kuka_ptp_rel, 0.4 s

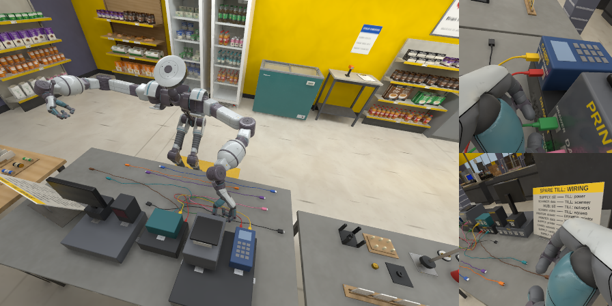R joints 114 97 -66 91 145 -77 -3, 564 -558 307, -21 73 -65, 96 27 0, 10, tips 24 36 133, 26 80 135, 9 54 92. L joints 131 63 -101 82 54 -65 141, 931 598 114, 67 -17 -72, 4 -96 27, 11, tips 24 -37 133, 26 -81 135, 8 -54 92. Torso joints 292. Base. Camera 1385 665 1013, -74 -10 -67, -21 97 9

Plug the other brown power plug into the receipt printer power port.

R: PTP_REL {A1 -0.07, A2 0.09, A3 -0.13, A4 0.10, A5 0.06, A6 0.11, A7 -0.13}
R: GRIP(10.3)
L: PTP_REL {A1 2.83, A2 2.58, A3 -0.46, A4 3.60, A5 0.72, A6 -2.26, A7 -0.65}
L: GRIP(10.5)
L: SET_thumb({thumb_x -0.5, thumb_y -1.1, thumb_z -0.5})
L: SET_index({index_x 0.8, index_y 2.6, index_z 0.2})
L: SET_middle({middle_x -0.3, middle_y 0.1, middle_z 1.0})
SET_torso({t1 1.3})
